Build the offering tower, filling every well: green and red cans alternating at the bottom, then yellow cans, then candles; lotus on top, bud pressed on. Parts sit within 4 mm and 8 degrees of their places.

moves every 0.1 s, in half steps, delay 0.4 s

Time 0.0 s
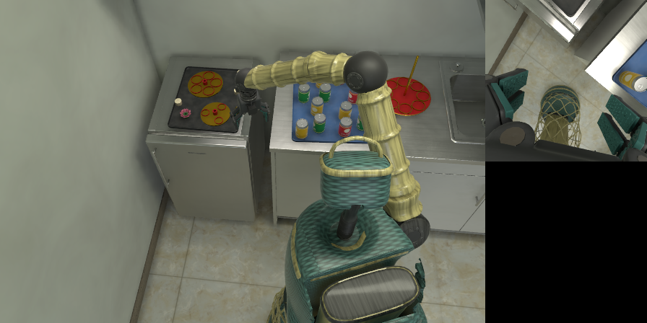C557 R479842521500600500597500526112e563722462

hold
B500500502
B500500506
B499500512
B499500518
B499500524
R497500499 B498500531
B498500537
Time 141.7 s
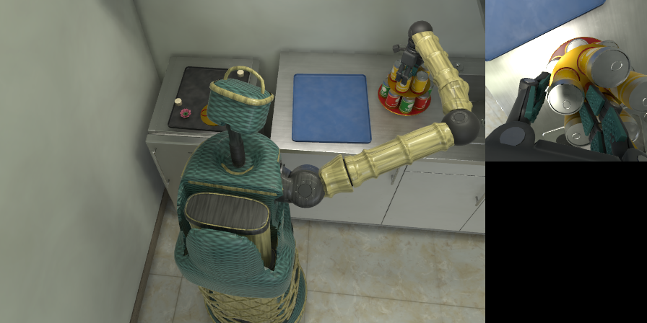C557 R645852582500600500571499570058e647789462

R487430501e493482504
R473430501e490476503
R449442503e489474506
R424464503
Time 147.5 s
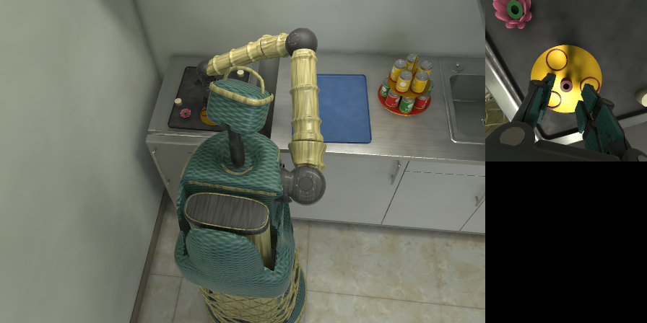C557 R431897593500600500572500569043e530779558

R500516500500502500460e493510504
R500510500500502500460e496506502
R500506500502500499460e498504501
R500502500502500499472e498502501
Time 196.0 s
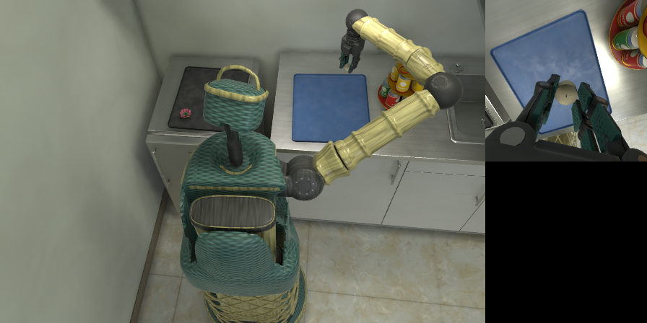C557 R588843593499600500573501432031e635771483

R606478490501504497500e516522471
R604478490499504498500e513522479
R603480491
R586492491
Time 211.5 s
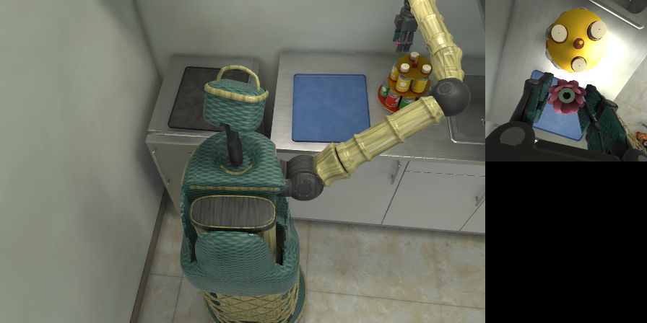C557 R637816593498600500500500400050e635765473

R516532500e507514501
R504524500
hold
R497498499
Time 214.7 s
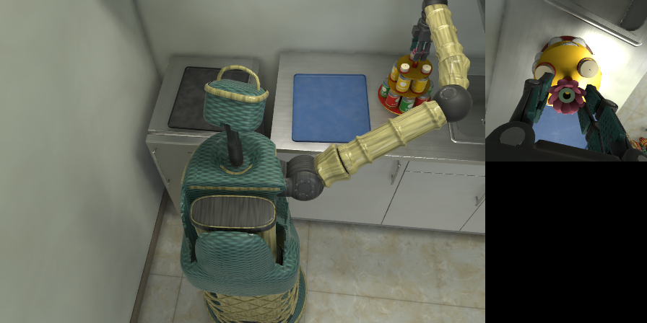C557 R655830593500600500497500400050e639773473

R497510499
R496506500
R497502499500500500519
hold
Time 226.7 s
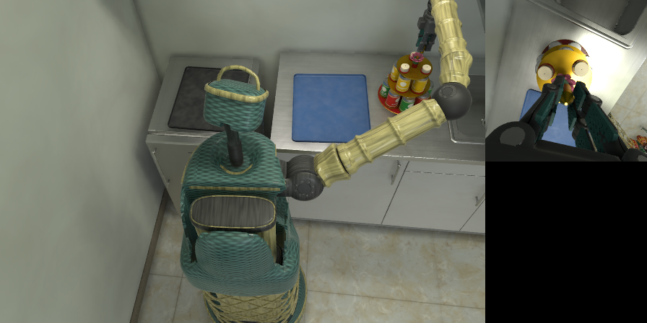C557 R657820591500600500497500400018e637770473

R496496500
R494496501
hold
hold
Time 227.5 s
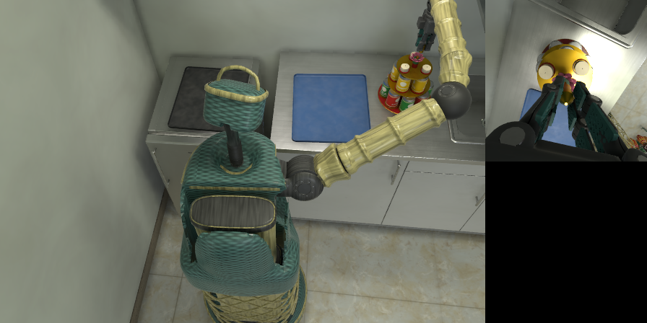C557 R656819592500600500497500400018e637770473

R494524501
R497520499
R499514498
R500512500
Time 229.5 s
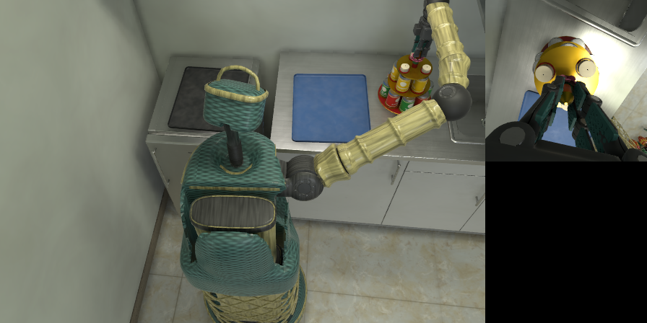C557 R655828592500600500497500400018e638772473

R501520502
hold
R499520503
R499518503
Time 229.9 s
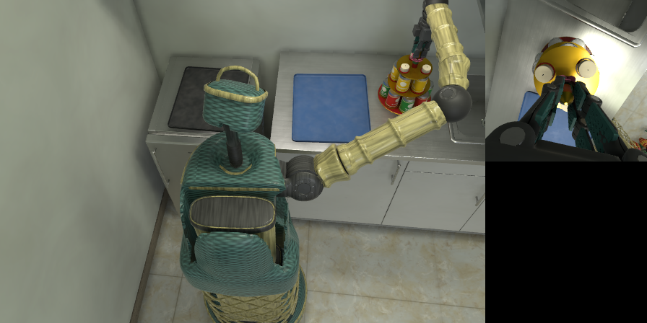C557 R655829592501600500497500400018e639773473

R501512502
R501506502
R501500502
R499494503
R499492503
hold
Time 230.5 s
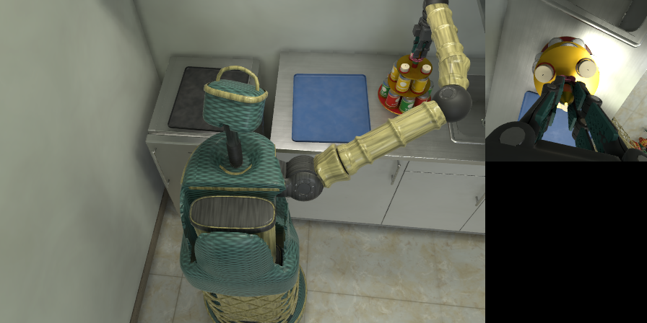C557 R655829592500600500497500400018e639773473

hold
R499494503
R499498503500500500532
hold
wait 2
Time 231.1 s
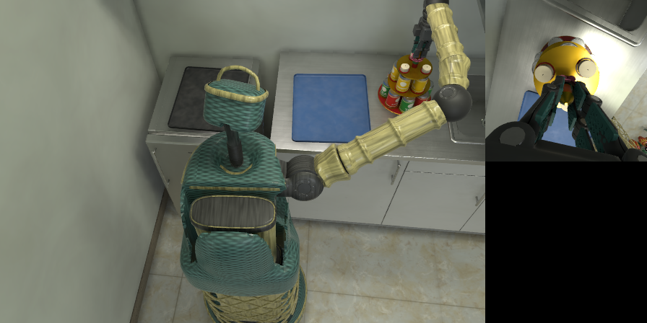C557 R655829592500600500497500400018e638773473

R499494498
R497476499
R497454499502500499540
R497430499e489480501
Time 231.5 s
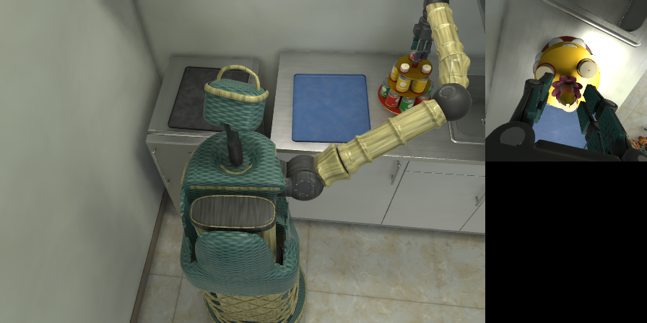C557 R655829593500600500497500400050e638772474

R493418499e485474506
R474422507e480468513
R451438515e477468517
R432460522e478472519
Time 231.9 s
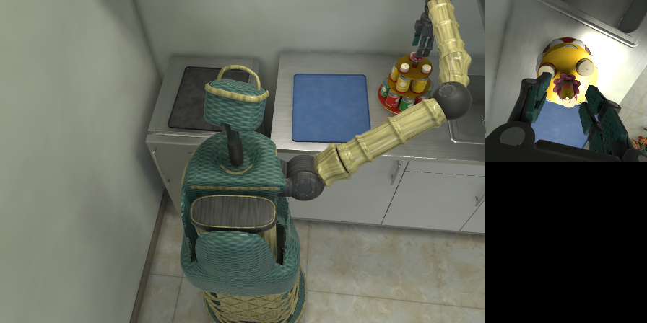C557 R656822593500600500497500400066e637770473

R418480525e479476521
R414492527e479478521
R414498527e480480522
R416500526e481480524
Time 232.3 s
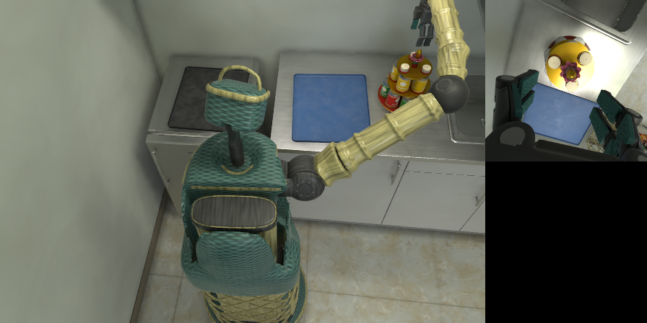C557 R651809594500600500497500400090e633764475

R422502525e480482525
R435500522e480484522
R445500517e485488518
R466498509e492494511
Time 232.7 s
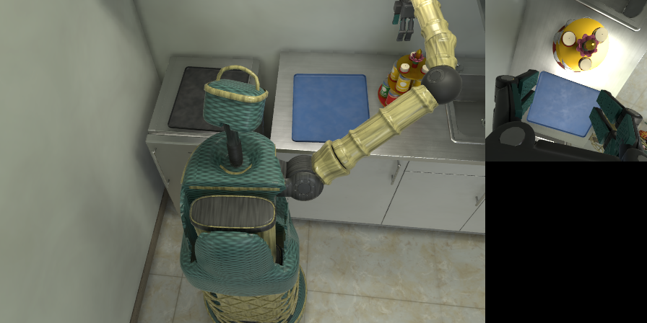C557 R631806601501600500498500400090e628758480

hold
R498500501
hold
R497498499
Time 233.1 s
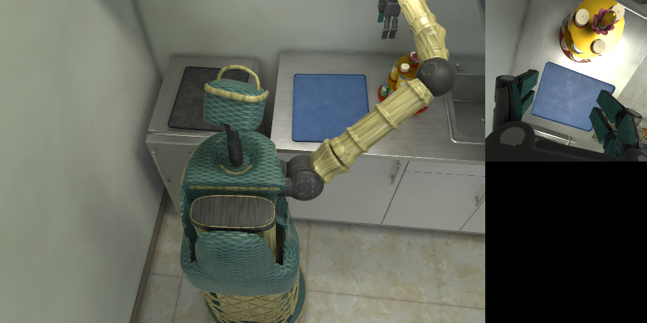C557 R618806605500600500497500400090e624755484

hold
R498496496
R498498496
hold
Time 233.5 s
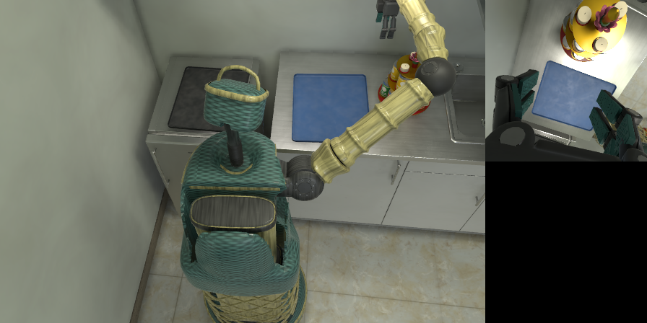C557 R617807605500600500497500400090e624755485

hold
hold
hold
hold
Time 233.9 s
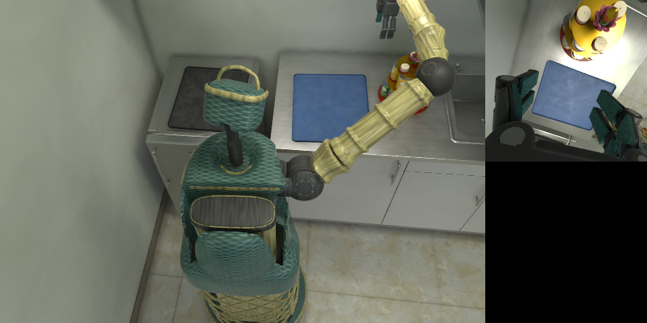C557 R617806605500600500498500400090e624754484

hold
hold
hold
hold
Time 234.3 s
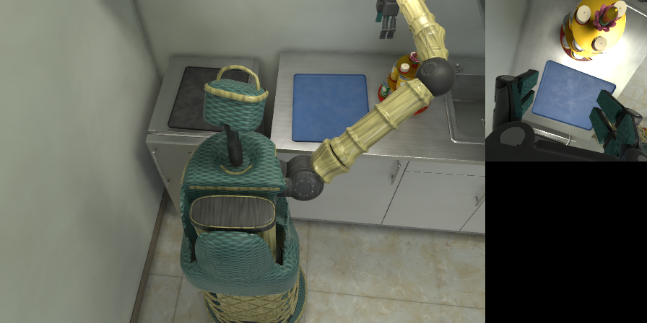C557 R617806605500600500498500400090e624754484

hold
hold
hold
hold
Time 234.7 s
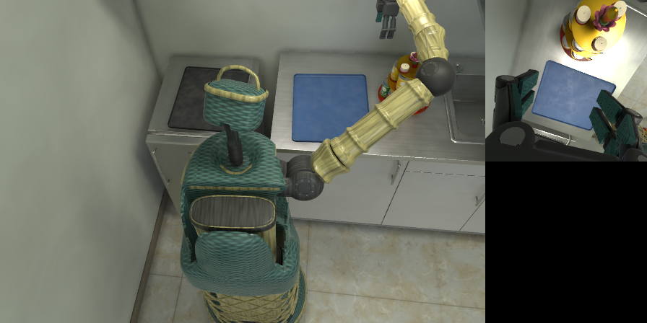C557 R617806605500600500498500400090e624754484

done
